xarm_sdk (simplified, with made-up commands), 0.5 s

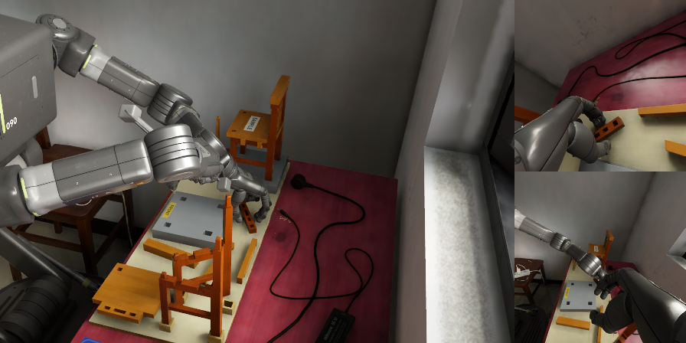R 521 -137 267, -38 25 -89, 35 93 11, 27, tips 15 26 124, 24 67 125, 6 68 126, -10 40 66, -21 39 60. L 601 81 24, 0 0 -100, -86 -51 0, 31, tips 14 -24 124, 23 -70 125, 6 -69 125, -10 -40 66, -21 -39 60. Base. Camera 830 -885 841, -18 80 -57, 97 25 5
right.set_servo_cartesian([520.9, -137.5, 267.2, 172.8, -25.9, 162.4])
right.set_gripper_position(237)
right.move_thumb(14.5, 26.0, 124.4)
right.move_index(23.9, 67.5, 125.2)
right.move_middle(6.0, 68.1, 125.5)
right.move_ring(-10.1, 39.9, 65.8)
right.move_little(-21.4, 39.1, 59.6)
left.set_servo_cartesian([601.0, 80.9, 24.1, 179.7, -0.2, -59.2])
left.set_gripper_position(275)
left.move_thumb(14.1, -23.5, 124.2)
left.move_index(23.3, -69.7, 125.1)
left.move_middle(6.5, -69.4, 125.0)
left.move_ring(-10.0, -40.3, 66.0)
left.move_little(-21.4, -39.5, 59.7)
base.move(0.0, 0.0, 0.0)

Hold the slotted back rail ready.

right.set_servo_cartesian([521.4, -137.5, 267.0, 172.9, -25.9, 162.4])
right.set_gripper_position(238)
right.move_thumb(14.6, 25.8, 124.4)
right.move_index(23.2, 67.8, 125.2)
right.move_middle(5.9, 68.3, 125.6)
right.move_little(-21.4, 39.2, 59.4)
left.set_servo_cartesian([600.5, 80.5, 20.7, 179.7, 0.0, -59.3])
left.set_gripper_position(89)
left.move_thumb(14.8, -29.9, 124.5)
left.move_index(23.7, -63.6, 125.2)
left.move_middle(6.5, -62.2, 125.1)
left.move_ring(-10.1, -40.5, 65.8)
left.move_little(-21.2, -39.5, 59.7)
